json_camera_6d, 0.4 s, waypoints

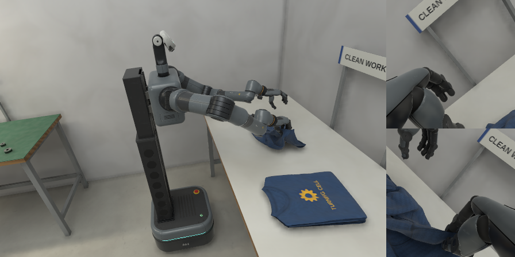R 499 16 1288, 40 71 58, 83 -55 11, 0, tips 15 36 124, 24 49 124, 6 49 125, -13 46 120. L 544 -151 1451, 50 73 47, -86 47 20, 52, tips 17 -13 123, 27 -81 124, 6 -81 124, -16 -81 121. Base. Camera 1655, -11 -86 -51
{"right": {"position": [0.499, 0.016, 1.288], "rotation": [-0.396, -0.432, 0.810, 0.827, -0.552, 0.109], "gripper": 0.000, "thumb": [0.015, 0.036, 0.124], "index": [0.024, 0.049, 0.124], "middle": [0.006, 0.049, 0.125], "ring": [-0.013, 0.046, 0.120]}, "left": {"position": [0.544, -0.151, 1.451], "rotation": [0.075, 0.503, -0.861, -0.861, 0.468, 0.198], "gripper": 0.052, "thumb": [0.017, -0.013, 0.123], "index": [0.027, -0.081, 0.124], "middle": [0.006, -0.081, 0.124], "ring": [-0.016, -0.081, 0.121]}, "base": [0.000, 0.000, 0.000]}

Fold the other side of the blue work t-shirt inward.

{"right": {"position": [0.499, 0.016, 1.288], "rotation": [-0.397, -0.432, 0.810, 0.826, -0.552, 0.111], "gripper": 0.000, "thumb": [0.019, 0.058, 0.116], "index": [0.023, 0.038, 0.120], "middle": [0.006, 0.042, 0.122], "ring": [-0.013, 0.046, 0.120]}, "left": {"position": [0.536, -0.174, 1.453], "rotation": [0.076, 0.503, -0.861, -0.862, 0.467, 0.197], "gripper": 0.052, "thumb": [0.017, -0.012, 0.123], "index": [0.026, -0.081, 0.125], "middle": [0.006, -0.081, 0.124], "ring": [-0.016, -0.080, 0.121]}, "base": [0.000, 0.000, 0.000]}
